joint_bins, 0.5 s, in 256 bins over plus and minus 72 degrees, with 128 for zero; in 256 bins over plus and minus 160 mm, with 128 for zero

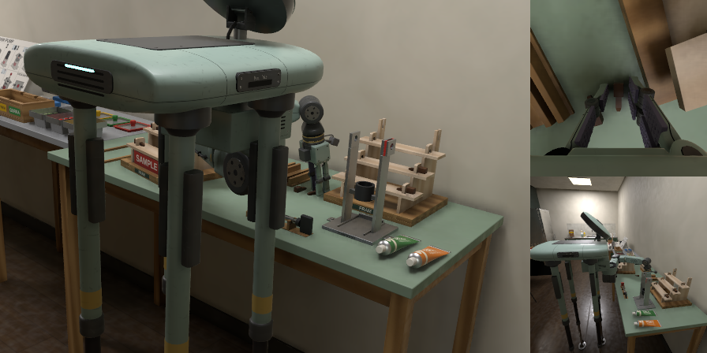R joints -79 96 80 126 85 84 -28, 642 82 23, 20 -8 -98, -35 -94 0, 32. Torso joints 616. Base. Camera -803 -829 594, 75 58 -31, 62 -78 6

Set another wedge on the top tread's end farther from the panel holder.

128 128 128 128 128 128 128 0 128 128 128 128
